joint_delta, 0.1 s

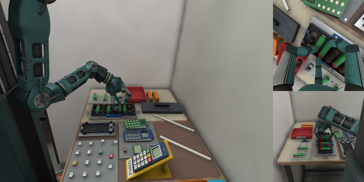R joints -50 -19 121 -49 -66 -120, 343 133 41, 35 -1 -94, -93 6 -35, 44, tips 0 -12 144, 35 20 152, -34 19 153. Torso joints 743. Base. Camera 280 -575 496, 17 87 -46, 99 -16 5

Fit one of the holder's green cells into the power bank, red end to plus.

R502503465491515524485t500500500i467481485m534481484 T499 B500500500
